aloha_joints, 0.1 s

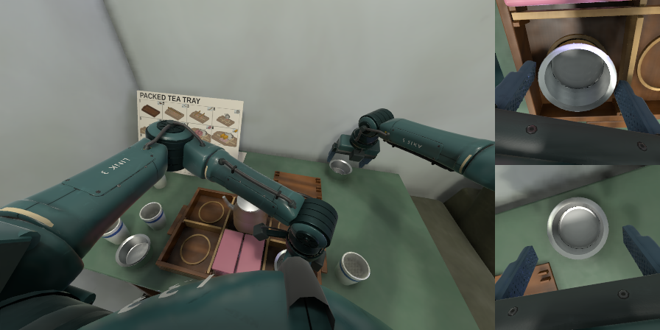R joints 85 26 -98 58 -102 63 39, 666 -214 88, 34 -2 -94, -5 -100 0, 99. L joints 79 5 -102 112 75 -82 4, 276 -50 55, 0 0 -100, 97 -26 0, 92. Torso joints 376. Base. Camera 110 19 528, 71 17 -69, 24 -97 0
[1.382, 0.090, -1.779, 1.953, 1.310, -1.434, 0.069, 0.83, 1.478, 0.459, -1.706, 1.013, -1.772, 1.101, 0.684, 0.90, 0.376, 0.000, 0.000, 0.000]

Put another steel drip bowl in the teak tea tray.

[1.402, 0.097, -1.754, 1.972, 1.337, -1.453, 0.069, 0.88, 1.478, 0.459, -1.707, 1.014, -1.772, 1.101, 0.685, 0.90, 0.376, 0.000, 0.000, 0.000]
